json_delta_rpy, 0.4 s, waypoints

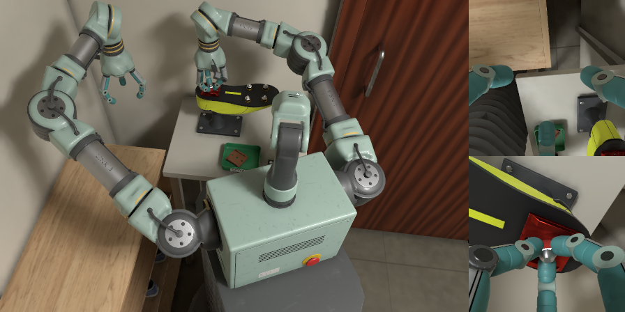R 556 2 186, 0 0 -100, 52 85 0, 9, tips 0 -12 146, 11 6 146, -11 6 146. L 544 260 243, 0 -1 -100, 100 -1 0, 70, tips 0 43 146, 37 -21 147, -37 -21 147. Base. Camera -370 238 1069, 57 -20 -79, -31 -95 1

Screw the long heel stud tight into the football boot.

{"right": {"position": {"x": -0.8, "y": 1.0, "z": 0.8}, "rotation": {"roll": -0.1, "pitch": 0.0, "yaw": -6.5}, "grip": 0.15, "thumb": {"thumb_x": 0.0, "thumb_y": 24.0, "thumb_z": -15.8}, "index": {"index_x": -32.0, "index_y": -16.1, "index_z": -25.0}, "middle": {"middle_x": 29.0, "middle_y": -17.0, "middle_z": -23.0}}, "left": {"position": {"x": 0.0, "y": 0.2, "z": 0.0}, "thumb": {"thumb_x": 0.0, "thumb_y": -0.2, "thumb_z": 0.0}, "index": {"index_x": 0.8, "index_y": -0.7, "index_z": 0.4}, "middle": {"middle_x": 0.2, "middle_y": 0.5, "middle_z": -0.1}}, "base": {"forward": -0.2, "left": 0.1, "turn_left": 0.0}}
